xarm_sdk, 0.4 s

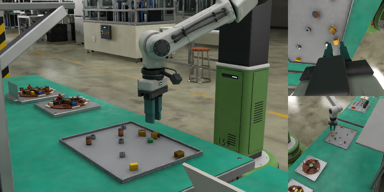R 584 184 69, 0 -1 -100, -94 -33 0, 27. Base. Camera 1263 1004 411, -60 -76 -25, -78 62 -1
arm.set_servo_cartesian([584.2, 183.9, 69.0, 179.9, -0.3, -70.8])
arm.set_gripper_position(246)
base.move(0.0, 0.0, 0.0)

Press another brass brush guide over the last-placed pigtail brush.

arm.set_servo_cartesian([583.3, 191.0, 52.6, 180.3, 0.0, -70.3])
base.move(0.1, 0.0, 0.0)
